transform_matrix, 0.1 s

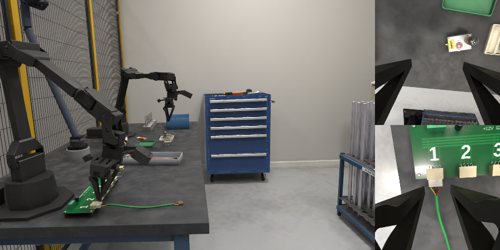R 287 -532 873, -20 1 -98, 0 100 1, 33. L 412 138 969, -5 -3 -100, -3 100 -2, 66. Camera 530 -1205 1161, -2 99 -17, 100 2 -4
right matrix: -0.979 0.002 -0.204 0.287 0.000 1.000 0.008 -0.532 0.204 0.008 -0.979 0.873; gripper: 0.033
left matrix: -0.998 -0.035 -0.053 0.412 -0.033 0.999 -0.025 0.138 0.054 -0.024 -0.998 0.969; gripper: 0.066

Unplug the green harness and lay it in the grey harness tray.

right matrix: -0.979 0.001 -0.204 0.287 0.000 1.000 0.008 -0.532 0.204 0.008 -0.979 0.871
left matrix: -0.998 -0.035 -0.053 0.412 -0.033 0.999 -0.025 0.138 0.054 -0.023 -0.998 0.969
